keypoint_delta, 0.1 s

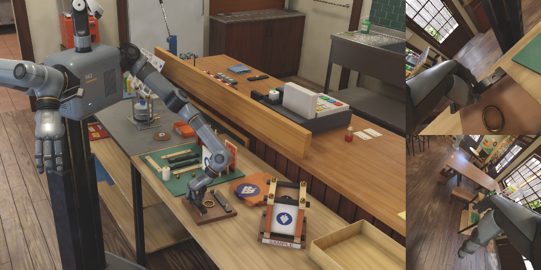R -395 594 1033, 0 100 0, 17 0 -99, 96, tips 17 -13 122, 29 106 123, 6 107 125, -18 107 121. L -9 1079 1532, -1 100 0, 93 1 36, 20, tips 17 -28 124, 25 -65 125, 6 -63 124, -13 -42 57. Base. Camera 1149, 1 45 89, 100 -2 0

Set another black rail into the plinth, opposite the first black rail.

R500500500 L500501500487500495514500505t501489497i500505499m500506498r500501501 B500500500
